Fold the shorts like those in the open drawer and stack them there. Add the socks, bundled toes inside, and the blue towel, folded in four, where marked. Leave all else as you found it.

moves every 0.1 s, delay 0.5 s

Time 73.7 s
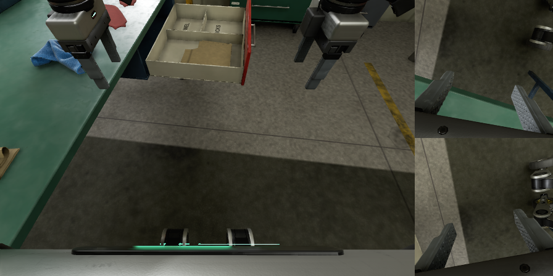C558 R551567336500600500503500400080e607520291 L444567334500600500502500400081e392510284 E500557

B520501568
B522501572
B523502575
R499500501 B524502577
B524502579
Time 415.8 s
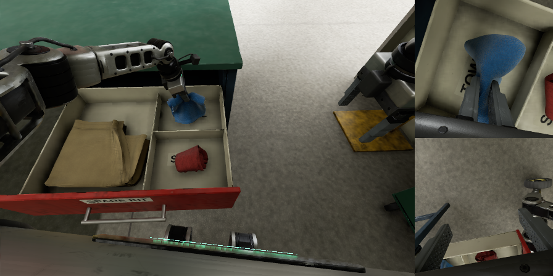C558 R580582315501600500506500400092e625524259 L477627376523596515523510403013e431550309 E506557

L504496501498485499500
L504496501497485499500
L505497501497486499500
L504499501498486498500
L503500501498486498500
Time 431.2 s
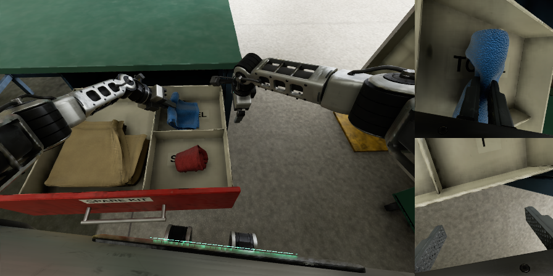C558 R523629368498596529494471596110e569553300 L462642378557576531581441495012e421568297 E506557

L496498500502496501500
L493496500503495501500
L493495500503493500500
L494496500502493500500
L495497500502494500500
L496497500501496500500
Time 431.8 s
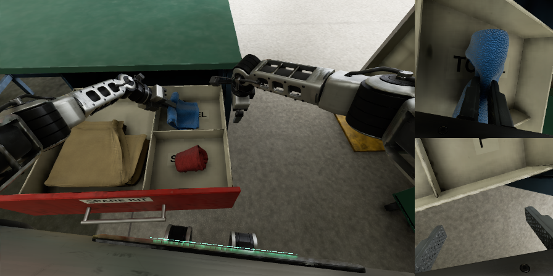C558 R523629368498596529495471595110e568553300 L461642378557576532581441496012e420568297 E506557

L496498500501497499500
hold
L499500500500499500500
hold
hold
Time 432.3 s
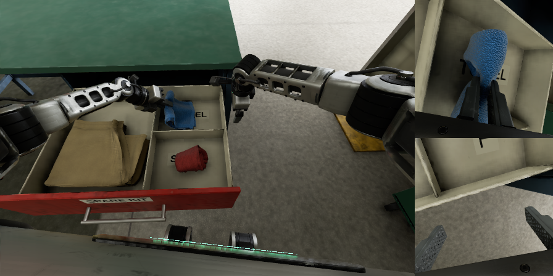C558 R523629368498596529495471595110e568553300 L458640378552575542582442503011e411566293 E506557

hold
hold
hold
hold
hold
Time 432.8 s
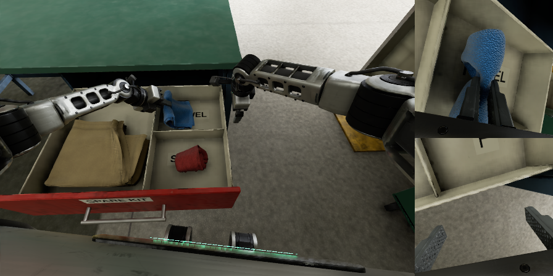C558 R523629368498596529495471595110e568553300 L457639378551574544581442504011e410566292 E506557

L498503501499499503500
L496505501498499505500
L495507501498499507500
L494509500498499510500
L494510500498499511500
L495510500498499511500e509491510
L495510501498498511500
L495509501499498511500
L496510500500499512500
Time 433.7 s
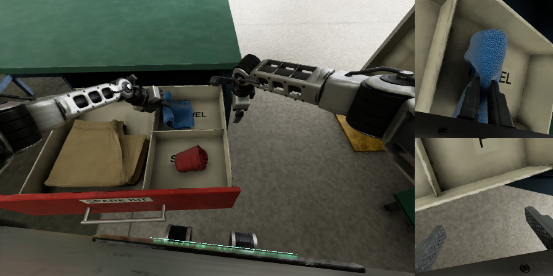C558 R523629368498596529495471595110e568553300 L456641378545578543585447506011e411565294 E506557

L496510500500499512500
L497510500499498510500
L497510500500499509500
L498511500500499509500
L499510500500499508500
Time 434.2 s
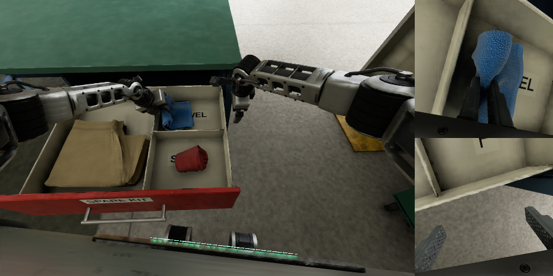C558 R523630368498596529495471595110e568554300 L453647378528587540593465510011e415561299 E506557

L498509500499500507500
L498508500499500506500
L499507499500499505500
L499505500
L500503500500500502500
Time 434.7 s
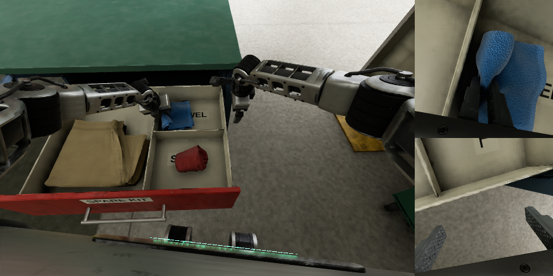C558 R523630368498596529495471595110e568554300 L452652378511591541598483512011e422561302 E506557

hold
hold
hold
L502502500499501500500
L505502500499502500500
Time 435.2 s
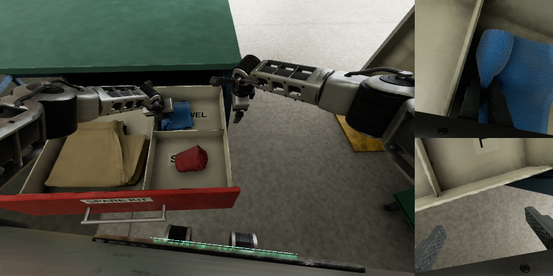C558 R523630368498596529495471595110e568554300 L451656378502591540599492514011e427563303 E506557

L509503499499502500500
L512503499499503500500
L512502499500504500500
L512502499500503500504
L513502499499503501500
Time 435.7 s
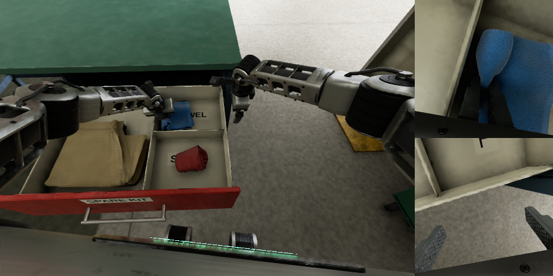C558 R523630368498596529495471595110e568554300 L451656379502592540599492513011e428563303 E506557

R500500501 L514502499499503500510
L513502499499503500500
L510501500500502501504
L509500500
L506500500500500501514
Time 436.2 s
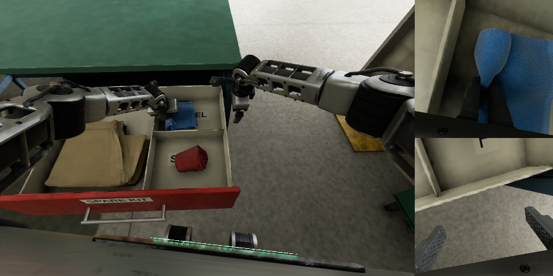C558 R523630368498596529495471595110e568554300 L456656379504592540599492508012e431564303 E506557

L505500500
L504500500500500501510
L502500500
L501500500500500501505
L501500500
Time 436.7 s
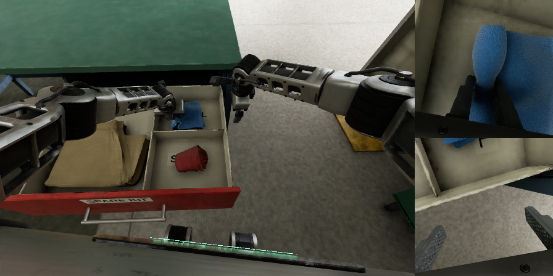C558 R523629368498596529495471595110e568554300 L462657378504592539600493505026e435565303 E506557

hold
hold
L500497499
L499493499500500500506
L498489498
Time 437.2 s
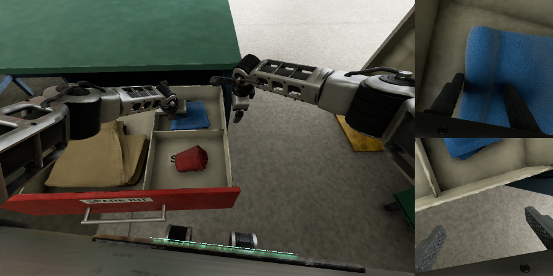C558 R523629368498596529495471595110e568554300 L464657378503592539600495505055e438565304 E506557

L498486497
L499484497
L500485497
L500485496
L500486496500500500500
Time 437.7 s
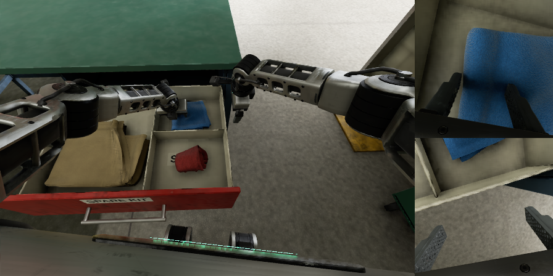C558 R523629368498596529495471595110e568554300 L464655378503592539600495505061e436563304 E506557

L500487497
L500490496
L500492497
L501495498
L500497499
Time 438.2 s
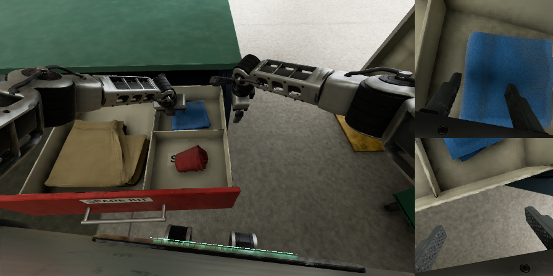C558 R523630368498596529495471595110e568554300 L464647376502592539600495505061e427557305 E506557

hold
hold
hold
R503492498499500500500 L498490499499500500506e495490502
R506484495498500500500 L496479497497500501515
